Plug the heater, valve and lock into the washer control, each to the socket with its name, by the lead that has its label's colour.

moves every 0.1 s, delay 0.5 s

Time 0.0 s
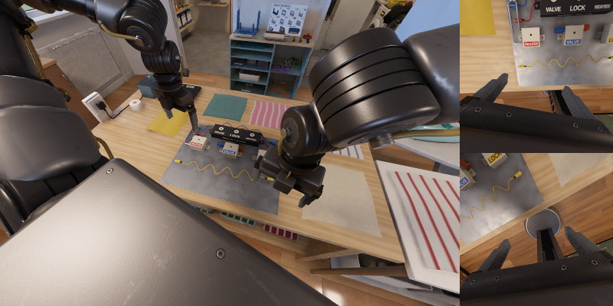C553 R530595293500600500586500448110e587505282 L456597359500600500586500448110e404501339

hold
B501500504
B503500515
R500500500 L500500500 B507500531
R499500501 B510500546
L497501501 B513501558
B515501566
R498500500 B516501572
B516501573
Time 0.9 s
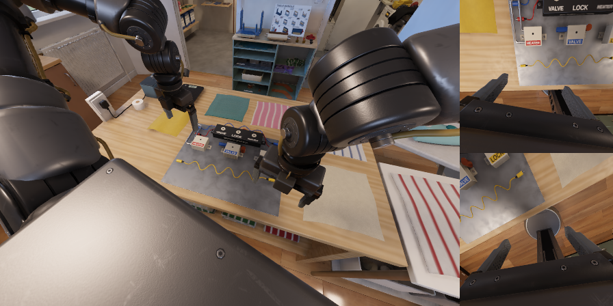C553 R530595293500600500586500448110e587505280 L456597359500600500586500448110e405501341

B515501571
B514501564
B513501557
B510501545
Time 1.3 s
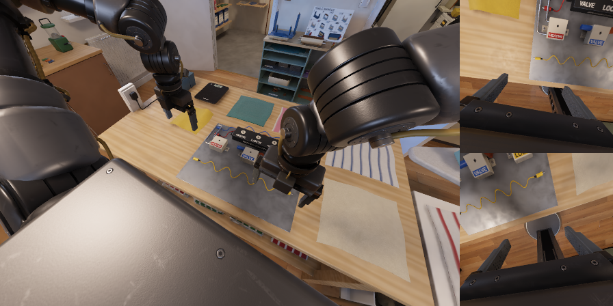C553 R530595293500600500586500448110e587505282 L456598359500600500586500448110e403501339

B507500532
R502500499 L502499499 B504500516
R502499498
hold
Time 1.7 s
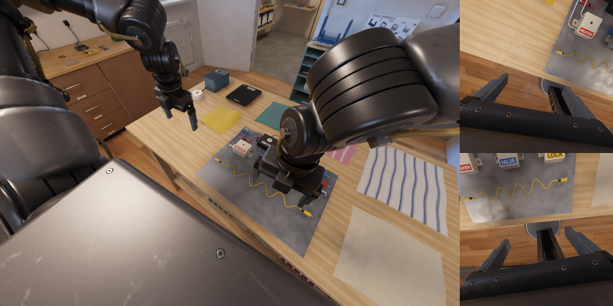C553 R529595293500600500586500448110e587505282 L456598359500600500586500448110e404501339

hold
hold
hold
hold
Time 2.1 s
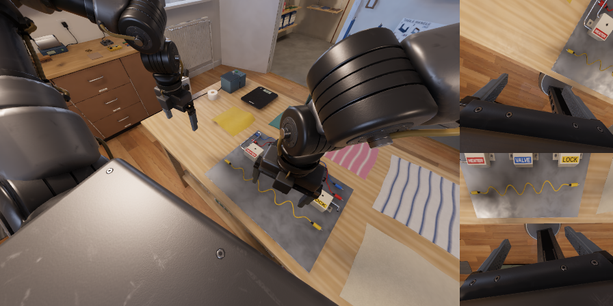C553 R530595293500600500586500448110e587505282 L456598359500600500586500448110e404501339

hold
L499499500500500499500
L497499502499499498500
L495499503498499496500
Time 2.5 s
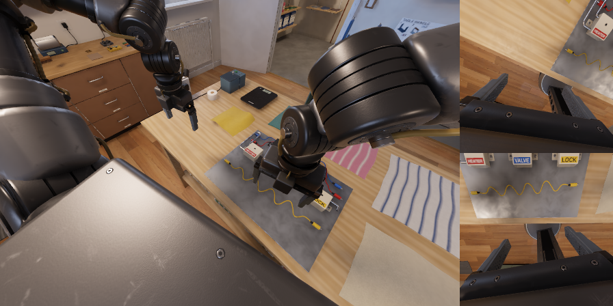C553 R530594293500600500586500448110e587505282 L456597359500600500586500448110e404501339

L493499504498499495500e482507493
L491500504498499493500e478509491
L491500505497499492500e475512490
L491500504496499490500e472518489
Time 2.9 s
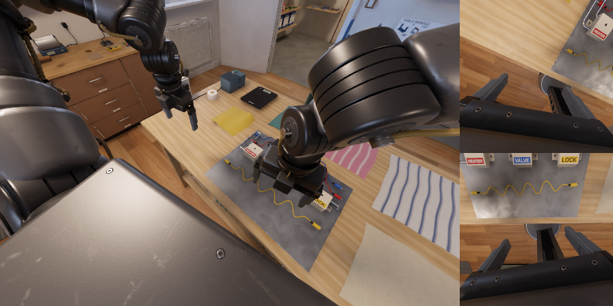C553 R530594293500600500586500448110e587505282 L455597360501600500586499449110e402501339

L491502504496499488500e470522488
L492503505496500486500e468527487
L494506505497501484500e468532487
L496508504497502482500e469538487
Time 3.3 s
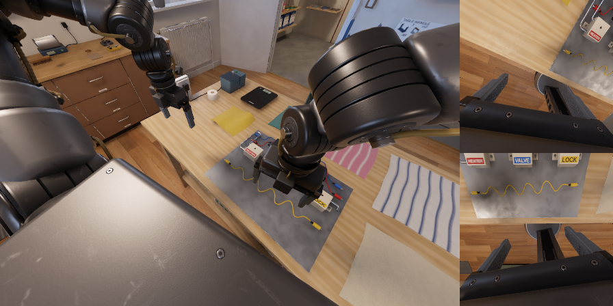C553 R530595293500600500586500448110e587505282 L452597361510599497586490450110e394505336

L500509504497503480500e471543488
L505511503497505478500e475547490
L511513503497506476500
L517514503499508475500
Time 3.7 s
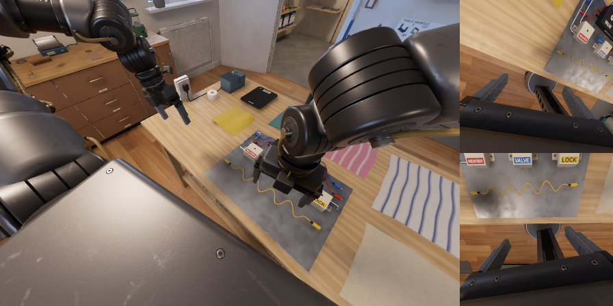C553 R530594293500600500586500448110e587505282 L449598363528596491582471451110e382515331

L524515502500509473500
L533514501501511471500e501566504
L542513500502512470500
L552510499504513469500e521570515
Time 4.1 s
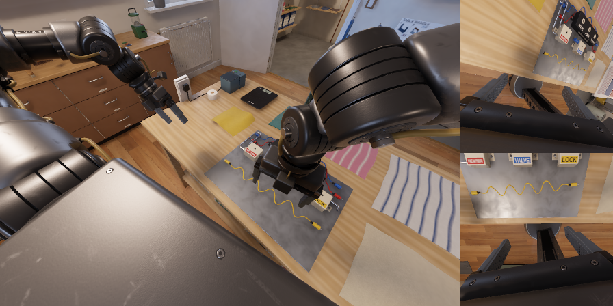C553 R530594293500600500586500448110e587505282 L451602365554583485567447448110e372534327

L559507498506514468500e530564517
L567502495508516467500e541558522
L573497492509516468500e551553526
L579492487510517469500e561546530
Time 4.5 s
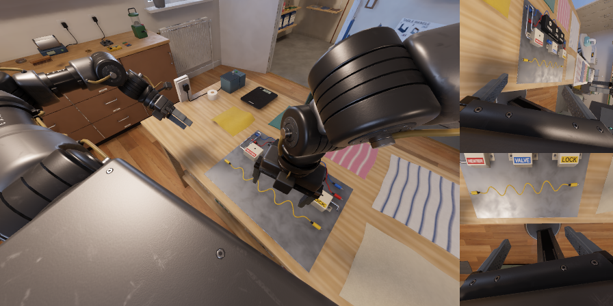C553 R530594293500600500586500448110e587505282 L463608365579557476534428440110e372560328

L582489484509517472500e569536532
L585488480509518476500e578524533
L583491476507518483500e581510533
L576496475506517491500e579496530
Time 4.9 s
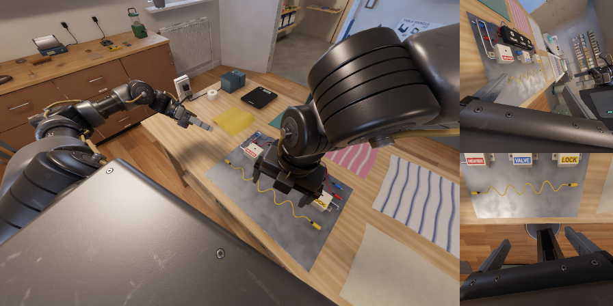C553 R530595293500600500586500448110e587505282 L491609363590518460482431430110e387584336

L570501474507516499500
L560505474511515506500
L550509476516515510500
L540511479521515510500
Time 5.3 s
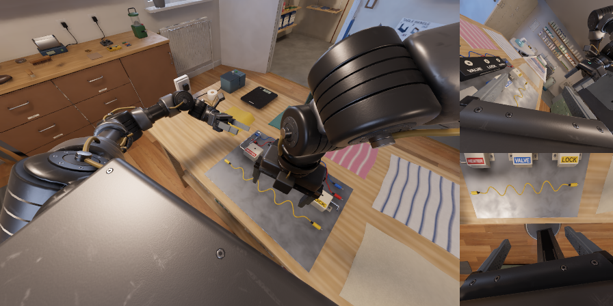C553 R530594293500600500586500448110e587504282 L520606356581499442450448431110e416593349

L530511484526514509500
L521510489530515507500
L513509496532516505500e540443505
L506507503534517504500
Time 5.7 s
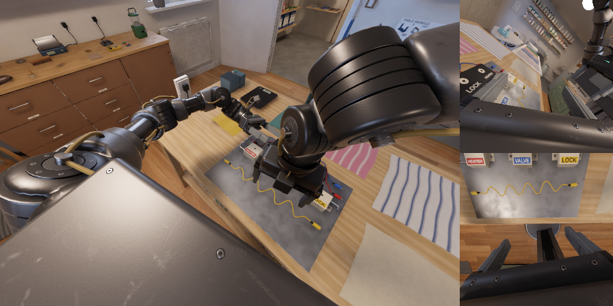C553 R530594293500600500586500448110e587504282 L547608346564514425436456437110e445585359

L501505511534517504500
L497502518533517504500
L493500525532516505500
L490497531531514506500e522449488
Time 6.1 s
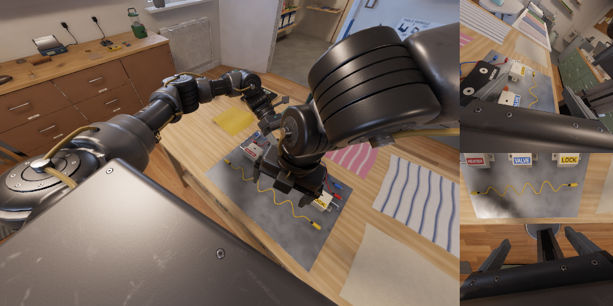C553 R530594293500600500586500448110e587505282 L554611342548545425427472437110e465565363

L486494537529512508500e519452487
L483491542527508510500e518456485
L479491546526502512500e516462485
L477491547524495514500
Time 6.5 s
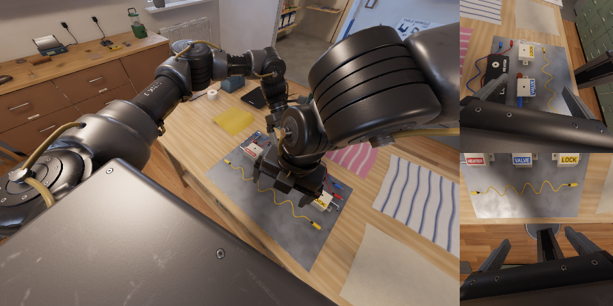C553 R530594293500600500586500448110e587504282 L553612349529577443415494448110e476545361

L474492547521489514500
L472493546519484513500
L473495541517481512500e509490492
L476496534515482510500
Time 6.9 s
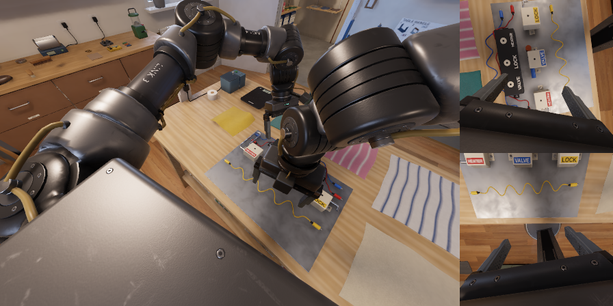C553 R530595293500600500586500448110e587505282 L546609367510597478410499456110e483527356

L481497524511485507500
L486497517508489505500
L491498511505493503500
L496499505503497501500
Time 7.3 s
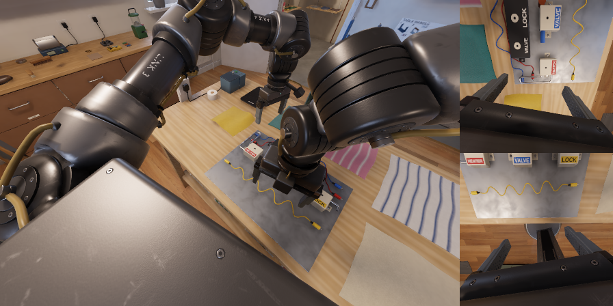C553 R530594293500600500586500448110e587505282 L536607383496600500420497440110e486521352

hold
hold
hold
hold
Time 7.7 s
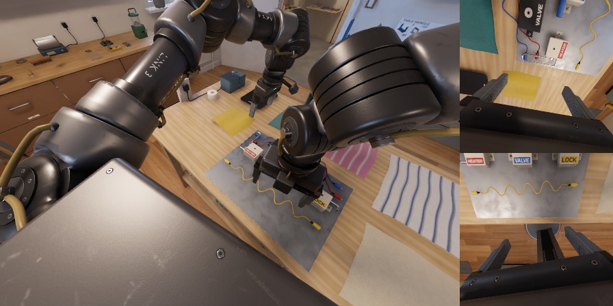C553 R530594293500600500586500448110e587505282 L530605390488599511430499428110e488520351

R500501500 L500501500
R500505500e500505500 L500505500e501504499
R500513500e500513500 L500513500e501512499
R500521500e500521500 L500521500e501521499
R500527500e500526502 L500527500e501526501
R500528500e500527502 L500528500e501527501
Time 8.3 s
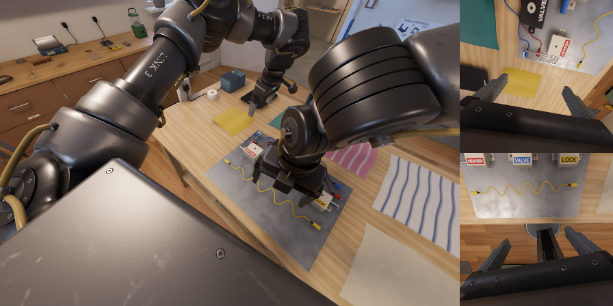C553 R530594293500600500586500448110e587505282 L530605391488599512431500428110e487520351

R500527500e500526501 L500527500e500525501
R500525500e500525500 L499525500e500524500
R500522499e500523499 L499522499e500523500
R500516499e500519497 L500516499e500520498
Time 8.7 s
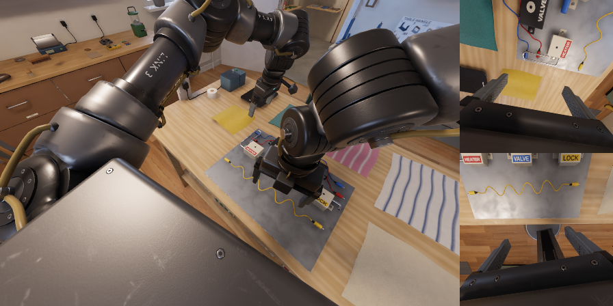C553 R530595293500600500586500448110e587506282 L530606391488599512431500428110e488521351

R500509500 L500509500
L500502500
hold
hold
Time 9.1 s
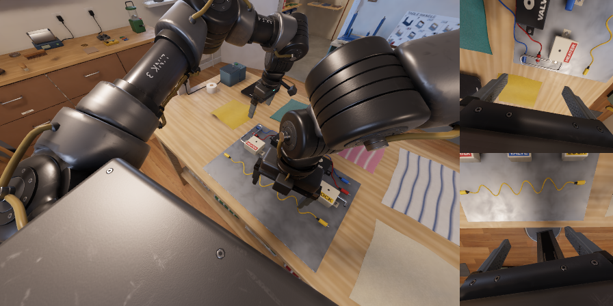C553 R530596293500600500586500448110e587507283 L530607391488599512431500428110e488522351

hold
hold
R509502502499520498495 L502504498499500500482
R518503504498539496490e505499497 L504507496499500499464
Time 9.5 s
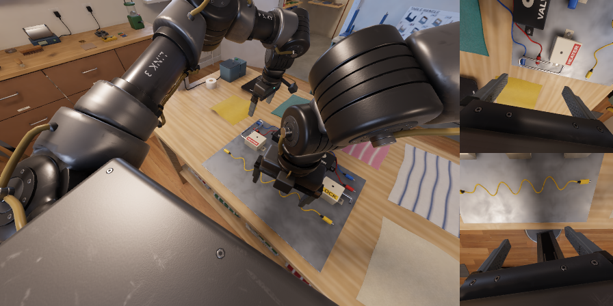C553 R530594293500600500586500448110e587505282 L530605391488599512431500428110e487519351

R524504506498551495500e507498496 L506510495498500498500
R524504506498551495494e507496495 L506510495498500498460
R523505505498551495500e508500497 L505510495498500498462
R523505505498552494495e508501497 L505510495498500498460
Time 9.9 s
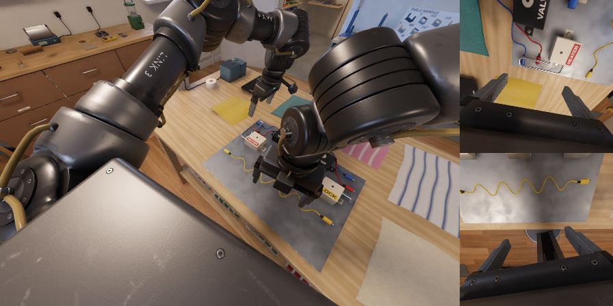C553 R531595293501600500582499442106e587505282 L530606390488599512431500428110e488520351

R523505505498553494500e507497495 L505510495498500498473
R523504506499552494495e508498495 L505510496498500498486
R523504506500551493500e510503497 L504510497
R523505505500551492495e509504498 L503511497499499499500
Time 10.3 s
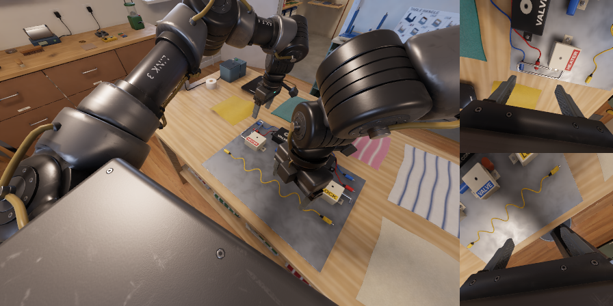C553 R541597296506600493517492402089e590504281 L532610388491599509431500428057e488522352

R523505506501550491500e507503498 L502512498
R523504506501550490495e502496497 L501511499499500499500
R523504506502550489500e500496498 L501511499
R523504506502551487494e501500500 L501511498499500499496
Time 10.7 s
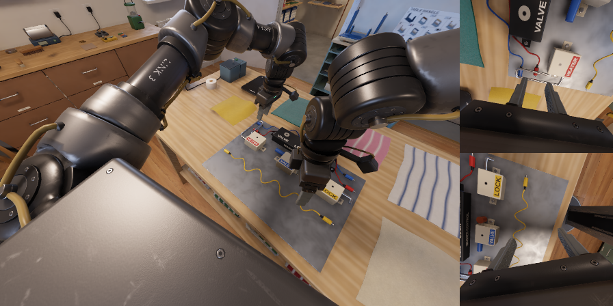C553 R549598298507599488456492411084e594504279 L534613387493599507431500428035e488525353

R523505506502550487500e497499500 L502512498
R524505506502551486495e497500501 L502511499
R524504506503550486500e499502502 L501509499
R522504505503549485495e498501502 L500507499
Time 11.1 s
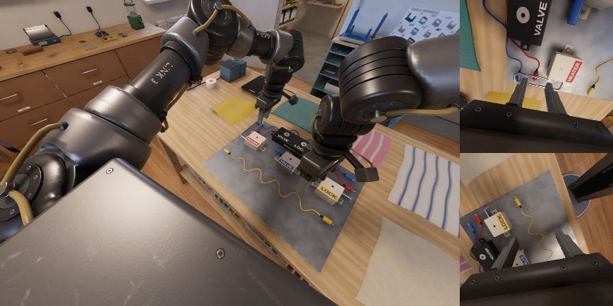C553 R558600300510598483409502459074e595504278 L535618386493600506431500427035e488528354

R523504505504550485500e498502502 L500506499
R523504506505549484495e500505503 L500506499
R524504506506549483500e499503502 L500506500
R524504506507548483495e497503503 L501506500
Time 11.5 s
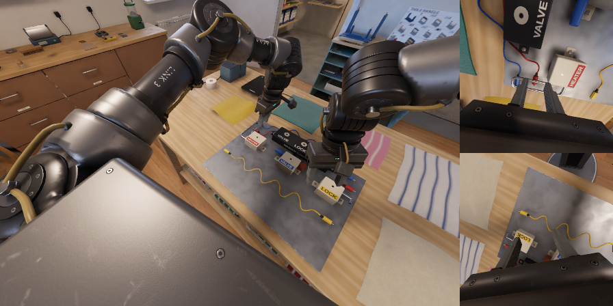C553 R567602303514596478405520526063e595505278 L535622386494600505431500427031e488531354

R524504506508548482500e499505504 L501506500
R523504506508548481494e496504505 L500505499500500499500
R524505506508548480500e494505506 L500504499
R523504507509548479495e493506506
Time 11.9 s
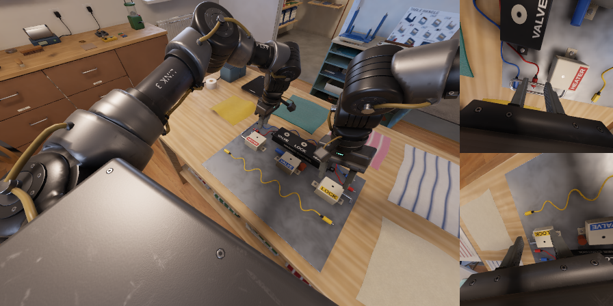C553 R576604305517595473448532579053e595506279 L535625386494600505431500427031e489533354

R523504506509547479500e493508507 L500501500
R523504505508545480495e490507508 L500501500
R524508505507540481500e491511509 L500502500
R523512506505531483500
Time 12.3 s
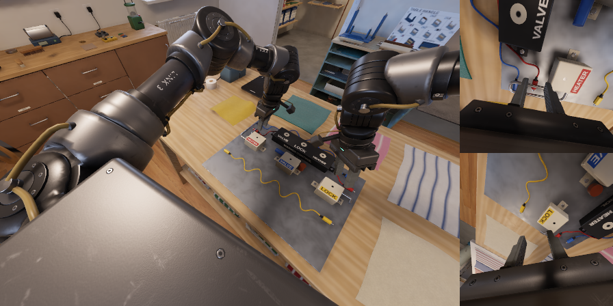C553 R587606308523592469524525594037e593507281 L535627386495600505431500427031e488534355

R523518506502518487500 L500502500
R524524506498506491500
R525530506495494495500
R524533506493487497500
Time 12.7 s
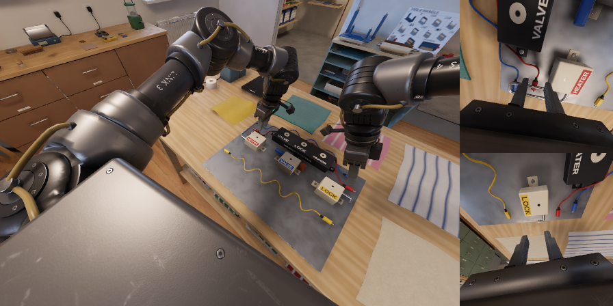C553 R595607310527590465572505569032e590511284 L535627386495600505431500427031e488534355

R520529505493486498500
R515523504494488499500
R509514503497492500500
R506508501498496500500
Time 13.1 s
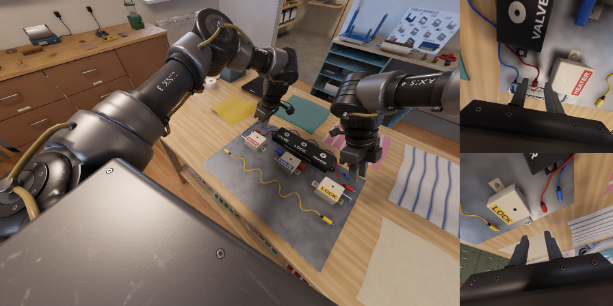C553 R604616313534585460580496559032e587522290 L535628386495600505431500427031e488535355

R503503500499498500500 L500500499
hold
hold
L500500500
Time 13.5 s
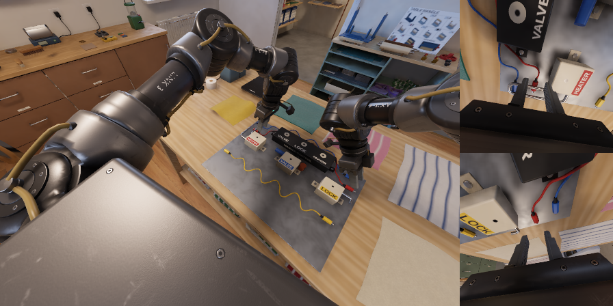C553 R611626314542581459570500571032e584532293 L536628386495600505431500427031e489535355

R500500500
hold
hold
R499509501500500500496 L500509500500499500487
R498517502500500500495 L500517500500497500485
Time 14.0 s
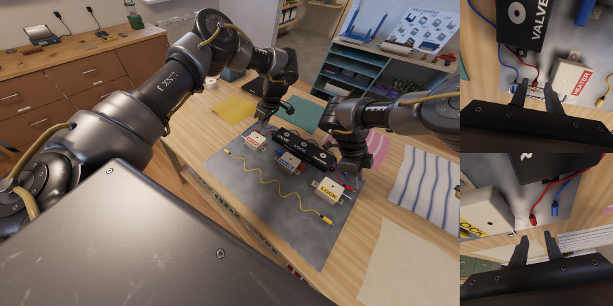C553 R611626315542581459569500572032e585533293 L536628386495600505431500427031e489535355

R499521502 L500521500
R500519502 L500518500
R500515500 L500514500
R499510499 L500510499
R500505500 L500506499500500500500
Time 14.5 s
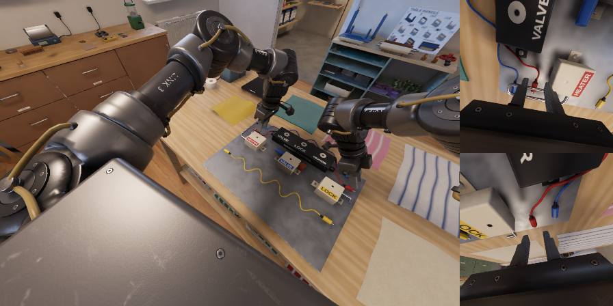C553 R611630315542581459569501572027e584536294 L536631386495600505433500426025e489537355

R500503500
R500502500
hold
L500500500
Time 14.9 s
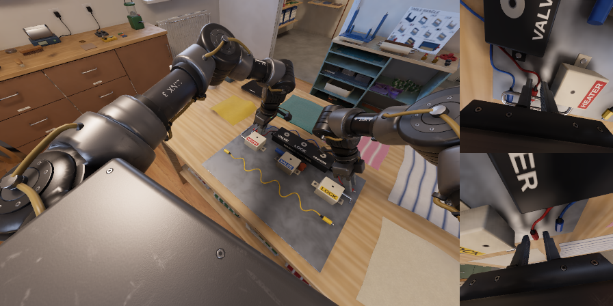C553 R611636315542581459569501572027e584542295 L536637386495600505433500426016e490542355

L500500500500500500483
hold
hold
hold
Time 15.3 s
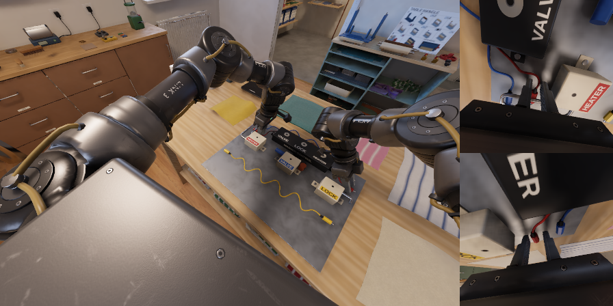C553 R611637315542581459569500572027e584543295 L536638385494600505433500425016e490542355

R500502500 L502499498
R500505500 L507498493
R500506500 L511497489500501500500
R500507500 L515496485
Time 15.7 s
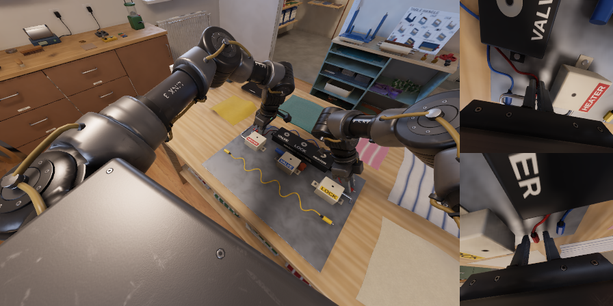C553 R611637315542581459569500572027e584543295 L536638385494600505433500425004e490542355

L520495485498502499500
L524495488
L523495489
R500507499 L518496484498502497500
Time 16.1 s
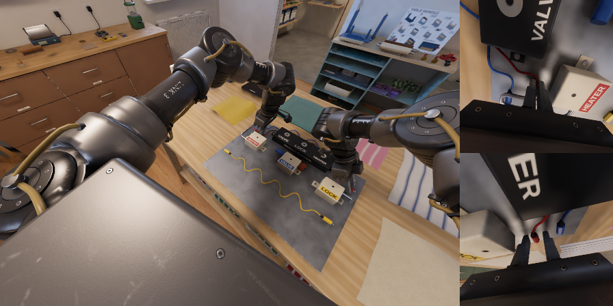C553 R612637315543580458569500572027e585544294 L537638385493600507433500426004e492542354

L512495479
L510495474498502497500
L510495479
R500507498501500501500 L506498496
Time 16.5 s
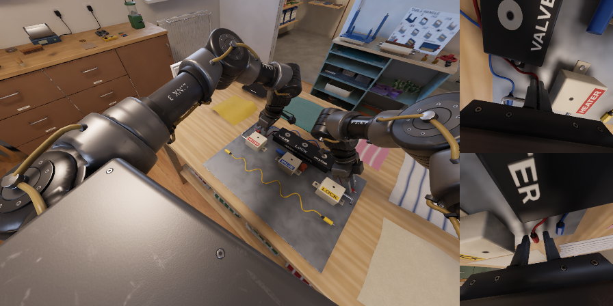C553 R612637315544580458569500572027e585544295 L540637383492599506433499426002e497543352

L509500507
R500507499 L512500511
L509500506
L501500497
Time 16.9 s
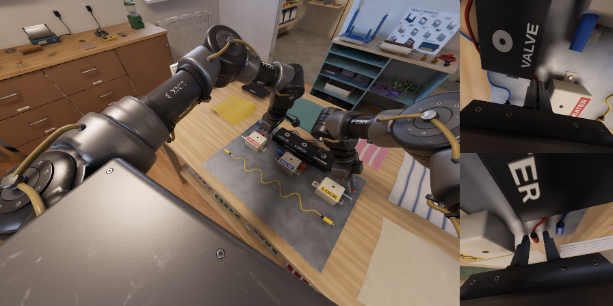C553 R611637316543581459569500572027e584544296 L542636377495600506432500427002e493541354

R500505500 L496500494
R500502500 L497500495
R500500500
R500500499 L502500499
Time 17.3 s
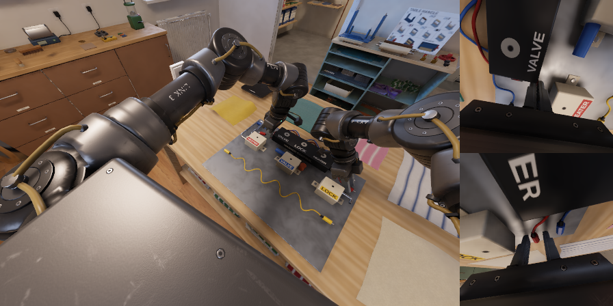C553 R611637316543580459569500572027e584544295 L545636380494600505432500427002e498542351

hold
L501500499
hold
hold
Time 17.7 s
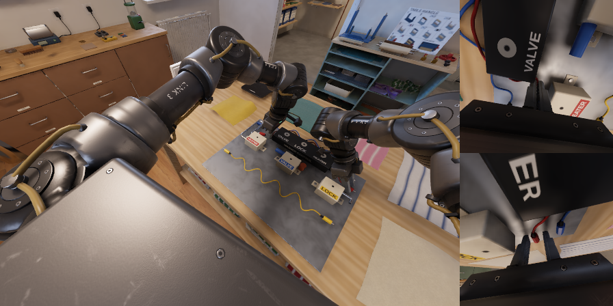C553 R611637316543580459569500572027e584544295 L543636378495600505432500427002e495541352

R500500499
R499500498500500500473 L501500499500501500519
hold
hold
hold
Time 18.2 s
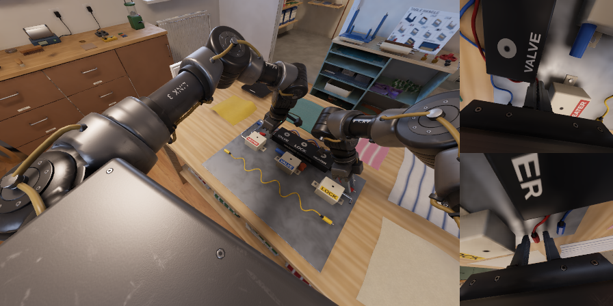C553 R611637315543581459569500572027e585543295 L544636378495600505432500427002e495541352

hold
hold
hold
hold
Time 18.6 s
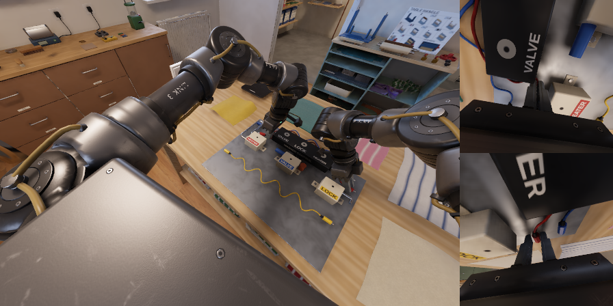C553 R610637315543581459569500572013e585543295 L544636378494600505431500428002e496541352

R500498500501500501500 L501498500500500500500
R499487502505500505500 L500491501505501503500
R498475505510501509500 L498483503511503506505
R496468506514502512500 L495483505515505509500
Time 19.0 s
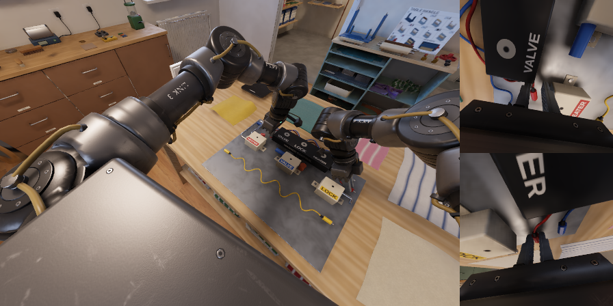C553 R611637315543581459569500572012e585543295 L544636378494600505431500428021e496541352

R495469506514502512500 L493489506516505509508
R495473507514502512500 L491495507516504509500e517492487
R495477508514502513500 L490498509516504509504
R496482507514502513500 L490498509516505510500
